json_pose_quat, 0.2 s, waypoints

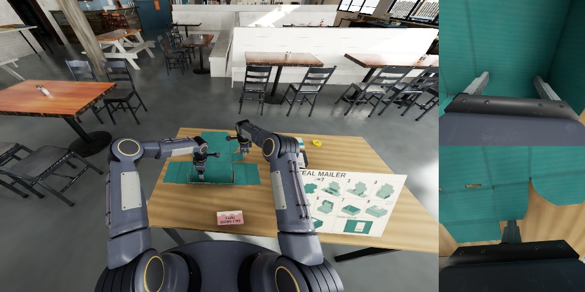R 655 -156 44, 0 -14 -99, 100 -3 1, 0. L 550 98 15, 0 0 -100, -100 3 0, 100. Base. Head 0 46. Camera 52 -1 745, 70 0 -72, 0 -100 0
{"right": {"position": [0.655, -0.156, 0.044], "rotation": [0.050, 0.717, 0.694, -0.048], "gripper": 0.000}, "left": {"position": [0.550, 0.098, 0.015], "rotation": [0.002, -0.696, 0.718, 0.001], "gripper": 0.100}, "base": [0.000, 0.000, 0.000], "head": [0.002, 0.801]}

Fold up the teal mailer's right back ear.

{"right": {"position": [0.655, -0.149, 0.043], "rotation": [0.043, 0.716, 0.696, -0.043]}, "left": {"position": [0.550, 0.098, 0.004], "rotation": [0.000, -0.695, 0.719, 0.001]}, "head": [0.003, 0.801]}
